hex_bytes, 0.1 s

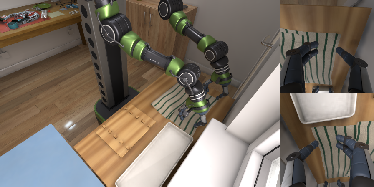R 234 581 390, -1 100 0, -71 -1 70, 46, tips 0 -32 145, 12 31 146, -12 31 146. L 393 580 558, -1 100 1, 71 1 -70, 46, tips 0 32 146, 12 -31 146, -12 -31 146. Base. Camera 626, 1 72 69, 100 -2 0

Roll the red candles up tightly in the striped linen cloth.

8067FB85A7F27F9800A2D8008008008008008008008008007FE7F985A800800800A35800800800800800800800800800800800800
